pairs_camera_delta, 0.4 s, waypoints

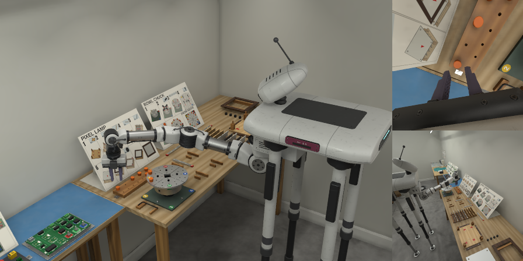R -384 230 2058, 2 89 45, 100 -4 3, 30. Base. Camera 2063, -2 -89 -45

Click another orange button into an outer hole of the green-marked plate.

position x=+0 y=+46 z=+22 rotation rx=+0.0 ry=+0.0 rz=+0.1
